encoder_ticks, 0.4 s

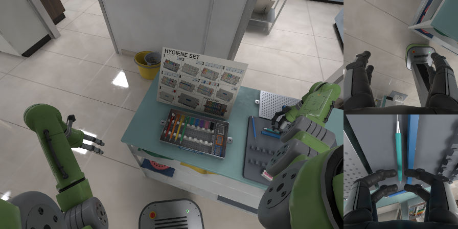R joints 50 48 4 33 141 129 -68, 435 -563 906, -9 31 -95, -88 42 22, 13, tips 18 -15 130, 18 14 131, -18 14 130, -18 -14 130. L joints 25 -36 75 74 62 -151 128, 381 334 988, 0 0 -100, 0 -100 0, 126, tips 18 74 147, 18 -74 147, -18 -74 147, -18 74 147. Torso joints 806. Base. Head -6 57. Camera 102 -9 1639, 54 -5 -84, -10 -100 0
2612,2594,2097,2426,3657,3513,1275,13,18,-15,130,18,14,131,-18,14,130,-18,-14,130,2328,1638,2907,2894,2756,335,3500,126,18,74,147,18,-74,147,-18,-74,147,-18,74,147,806,0,0,2048,1984,2700

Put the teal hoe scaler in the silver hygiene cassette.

2609,2640,2033,2387,3711,3423,1325,13,18,-15,130,18,15,131,-18,14,131,-18,-14,130,2328,1638,2907,2894,2756,335,3500,126,18,74,147,18,-74,147,-18,-74,147,-18,74,147,806,0,0,2048,1984,2700
